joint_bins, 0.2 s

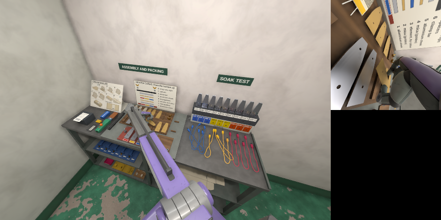R joints 13 82 293 -48 -103 55, 688 -292 858, -65 -4 -76, 8 -100 -2, 13, tips 17 25 104, 17 71 105, 6 34 81, -8 30 74, -18 32 66. Torso joints 626. Base. Camera 21 113 1618, 59 -52 -62, -66 -75 0

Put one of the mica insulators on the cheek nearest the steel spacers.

126 129 112 122 146 111 30 128 128 128 128 128 128 128 128 128 128 128 128 128 128 128 128 128 128 128
